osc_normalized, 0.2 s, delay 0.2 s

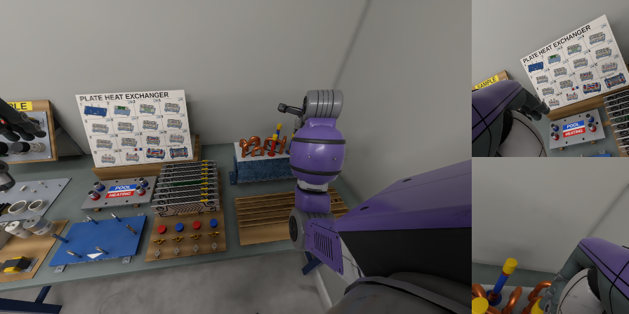R 433 -450 268, 19 -8 -98, 62 -76 18, 0, tips 21 44 80, 18 45 123, 6 44 74, -10 40 66. L 407 168 445, 0 0 -100, -100 0 0, 96, tips 15 12 123, 21 -106 124, 4 -106 125, -13 -107 122. Base. Head -27 44. Camera 101 -36 610, 64 -33 -69, -46 -89 0

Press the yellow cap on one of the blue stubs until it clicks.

[0.006, 0.001, -0.007, 0.000, 0.000, 0.000, 1.00, 0.000, 0.000, 0.000, 0.000, 0.000, 0.000, 0.000, 0.000, 0.000, 0.000, 0.000, 0.000, 0.000, 0.000, 0.000, 0.000, 0.000, 0.000, -1.00, 0.000, 0.000, 0.000, 0.000, 0.000, 0.000, 0.000, 0.000, 0.000, 0.000, 0.000, 0.000, 0.000, 0.000, 0.000, 0.000, 0.000]
